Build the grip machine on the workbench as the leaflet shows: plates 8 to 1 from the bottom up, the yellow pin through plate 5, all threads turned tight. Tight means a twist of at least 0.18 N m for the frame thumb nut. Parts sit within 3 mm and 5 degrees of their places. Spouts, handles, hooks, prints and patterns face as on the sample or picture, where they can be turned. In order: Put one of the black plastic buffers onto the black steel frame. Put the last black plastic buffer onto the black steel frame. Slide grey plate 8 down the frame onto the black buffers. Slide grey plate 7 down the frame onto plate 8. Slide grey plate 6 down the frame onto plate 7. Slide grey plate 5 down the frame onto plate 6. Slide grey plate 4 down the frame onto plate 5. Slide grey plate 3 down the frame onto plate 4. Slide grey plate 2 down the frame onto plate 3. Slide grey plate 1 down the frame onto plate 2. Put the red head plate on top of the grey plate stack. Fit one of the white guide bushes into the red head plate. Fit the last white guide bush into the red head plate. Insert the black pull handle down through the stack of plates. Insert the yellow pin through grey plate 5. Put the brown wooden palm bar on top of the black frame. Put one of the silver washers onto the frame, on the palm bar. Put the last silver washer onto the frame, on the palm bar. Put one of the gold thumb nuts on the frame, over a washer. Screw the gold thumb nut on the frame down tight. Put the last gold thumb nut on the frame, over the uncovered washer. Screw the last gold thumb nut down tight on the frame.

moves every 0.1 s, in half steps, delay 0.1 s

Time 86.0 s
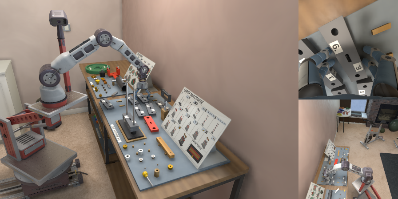C526 R494690643500600500600500502075t518455646i518546646m482545646r482455646e427568615

Rt500505500i500494500m500495500r500506500
Rt500505500
Rt500505500i500495500m500495500r500505500
Rt500499500i500495500m500500501r500505500
Rt500499500i500495500r500505500
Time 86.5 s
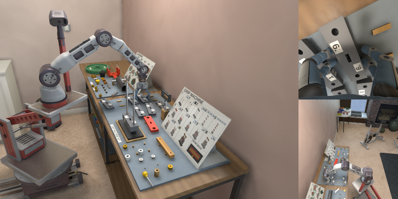C526 R494690643500600500600500502066t518458647i518540646m482543646r482460646e427568615

Ri500495500r500505500
Ri500495500r500505500
Ri500495500m500500499r500505500
Ri500496500r500505500
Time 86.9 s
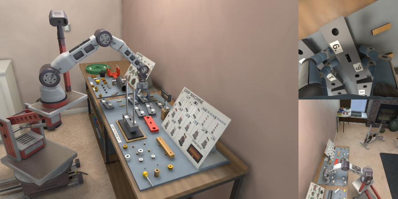C526 R494690643500600500600500502062t518457646i518535646m482544647r482466646e427567615

Ri500496500r500504500
Ri500496500r500504500
Ri500496500r500504500
Ri500496500r500504500
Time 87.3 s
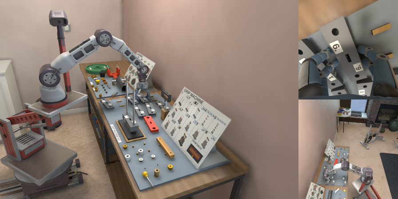C526 R494690643500600500600500502057t518457646i518530646m482544646r482471646e427568615

Ri500496500r500504500
Rt500501500i500499500m500498500r500501500
Rt500512499i500485496m500482499r500515496
Rt500523496i500471489m500467493r500529489
Rt500530493i500462483m500458488r500538482
hold
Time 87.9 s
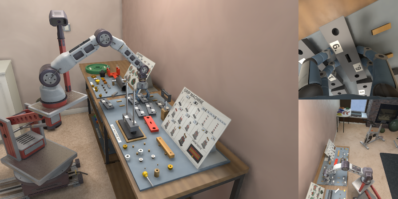C526 R494690643500600500600500502051t518460646i518527646m482540646r482474646e427568615

hold
Ri500463483r500537483
hold
R500496500
R500480500
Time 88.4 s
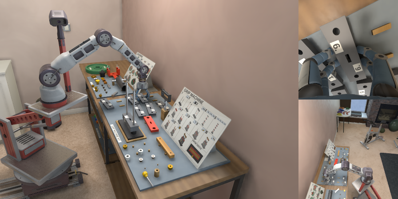C526 R494690643500600500600500502050t518461646i518526646m482540646r482474646e427568615

R501460498
R501434496
R499414491
R496410471500498500500
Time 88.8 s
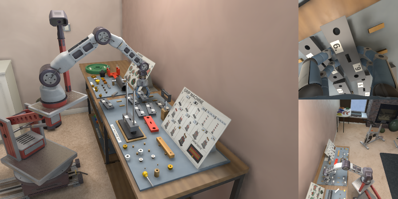C526 R494682642500600500600500502049t518461646i518527646m482539646r482474646e425564614

R494412448
R490418430
R488418425
R488420420
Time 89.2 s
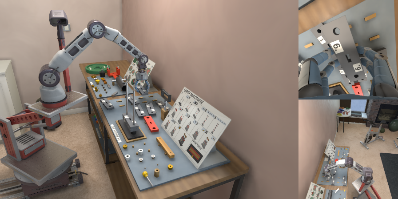C526 R492666631500600500600500503049t518461646i518527646m482539646r482474646e419553606

R488420420
R489420423
R487420422
R489420421499498502500
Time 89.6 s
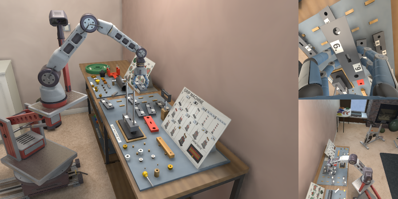C526 R490650615500600500600500503049t518462646i518527646m482539646r482474646e411543596

R488420420
R489420421
R487418422
R489420421
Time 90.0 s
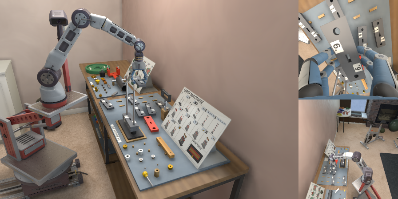C526 R487635598499600500600501504049t518462646i518527646m482539646r482474646e403535588

R489420421498498499500
R489420421
R487420422
R488424420500500500500
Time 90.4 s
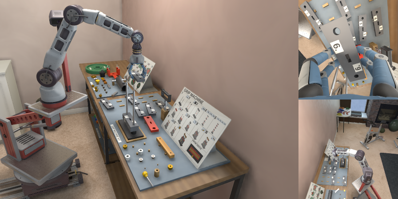C526 R485619581500600500600500505049t518462646i518527646m482539646r482474646e395531581

R488426418
R487432411
R486440407
R484456402
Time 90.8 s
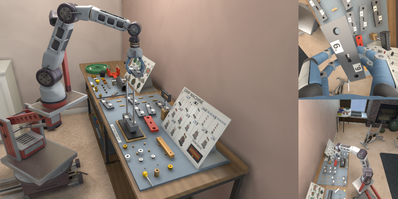C526 R482606563500600500600500505049t518462646i518527646m482539646r482474646e390528575

R485468400500498500500
R485482398
R487494405
R488510431
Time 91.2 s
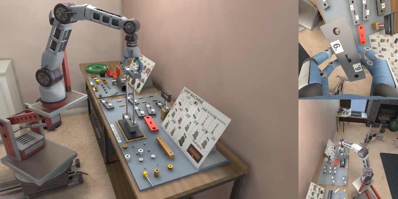C526 R479601542500600501600500506049t518462646i518527646m482539646r482474646e389528568

R493520461
R498514484
R500502496
R499494502
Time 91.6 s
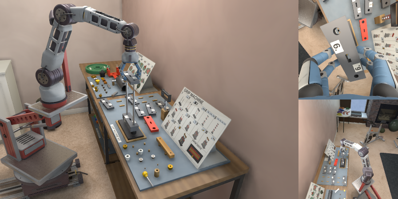C526 R478605535500600500600500506049t518462646i518527646m482539646r482474646e390529564

hold
hold
hold
R498502499500498500500
R498514499500496500500
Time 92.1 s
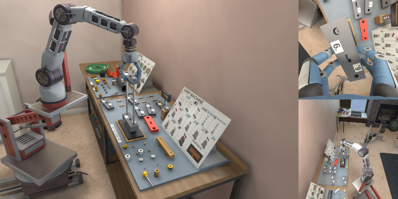C526 R478605535500600500600500506049t518462646i518527646m482539646r482474646e390529564

R498526499
R499532502
R497536501
R500536500
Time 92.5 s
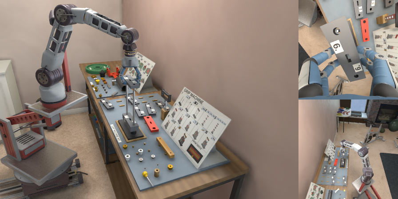C526 R478613535500600500600500507049t518462646i518527646m482539646r482474646e390529564

R500536500
R500540500
R498548499
R500558500
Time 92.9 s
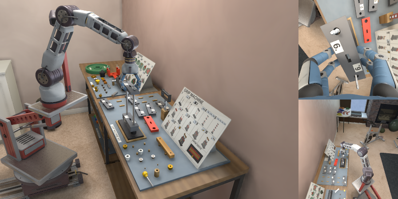C526 R478622535500600500600500507049t518462646i518527646m482539646r482474646e393530563

R499568502
R499578502
R498582499
R500582500
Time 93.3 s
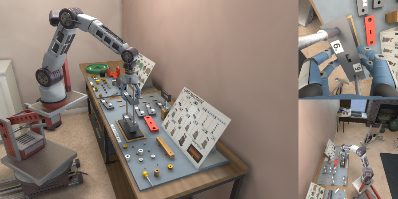C526 R478639535500600500600500507049t518462646i518527646m482539646r482474646e397533562

R500582500
R500582500
R498580499
R498576499
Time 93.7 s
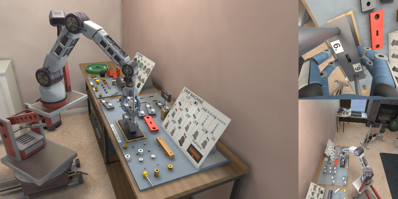C526 R478658535500600500600500507049t518462646i518527646m482539646r482474646e405539559

R500560500
R499544502
R499526502
R500514500
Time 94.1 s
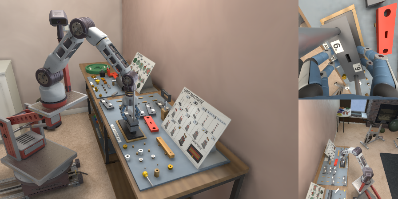C526 R478671535499600500600500508049t518462646i518527646m482539646r482474646e412544557

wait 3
R498500499t500520495i500471489m500470492r500529489
Rt500507499i500490498m500490499r500510498
Rt500499500i500500501m500500501r500500501
Ri500501500m500501500r500499500
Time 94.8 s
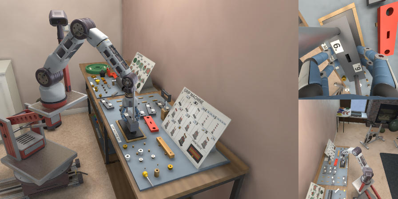C526 R478673535500600500600500508051t518461646i518527646m482540646r482473646e413546557

Rt500499500
Ri500500499m500500499r500500499
Rt500497500i500502500m500502500r500498500
Rt500494500i500508500m500505500r500492500
Ri500513500m500505500r500488500
Rt500498500i500511500m500503500r500488500
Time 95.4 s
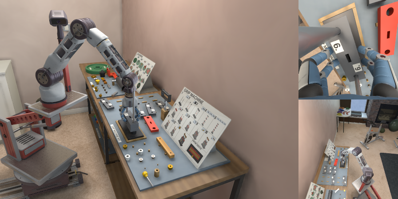C526 R478673535500600500600500508062t518456646i518533646m482544647r482468646e413546557

Rt500502500m500499500
Rt500503500
Rt500503500m500497500
Rm500497500
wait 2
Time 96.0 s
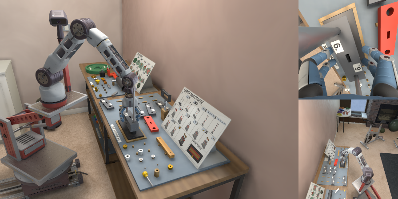C526 R478673535500600500600500508069t518457646i518542646m482543646r482458646e413546557

hold
R500502500
hold
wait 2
R500480500
